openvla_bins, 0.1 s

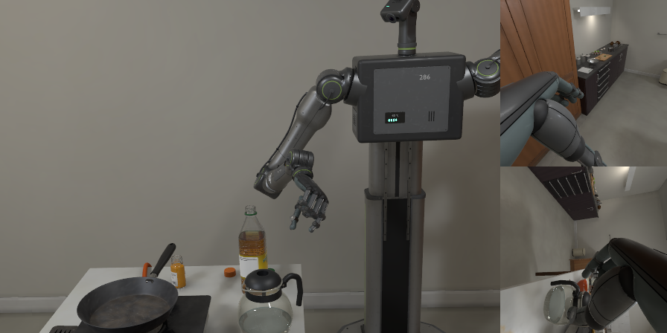R 158 177 1573, -41 85 -33, 65 1 -76, 37, tips 18 17 148, 18 92 149, 8 52 88, -12 48 79, -25 46 71. L 937 -335 1458, -22 95 -22, -72 0 70, 114, tips 18 13 147, 25 -124 148, 5 -124 149, -15 -125 145, -33 -123 122. Camera 1656, -6 -96 -27

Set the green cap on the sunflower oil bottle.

125 139 141 133 141 131 73 128 126 128 128 131 128 128 128 129 128 128 128 128 128 128 128 128 128 128 128 128 255 128 128 128 128 128 128 128 128 128 128 128 128 128 128 128
